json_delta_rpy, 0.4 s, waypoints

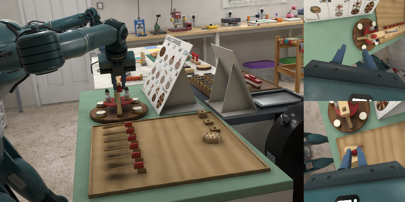R 457 -73 177, 0 46 -89, 100 0 0, 17. L 434 381 212, 25 -51 -83, -44 -82 37, 48. Base. Camera 429 -1167 450, 12 95 -29, 99 -14 -8

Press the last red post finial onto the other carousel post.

{"right": {"position": {"x": -4.1, "y": 92.4, "z": 29.2}, "rotation": {"roll": 0.2, "pitch": -0.2, "yaw": -0.1}, "grip": 0.07}, "left": {"position": {"x": -0.3, "y": 0.3, "z": 0.1}}, "base": {"forward": 0.0, "left": 0.1, "turn_left": 0.0}}
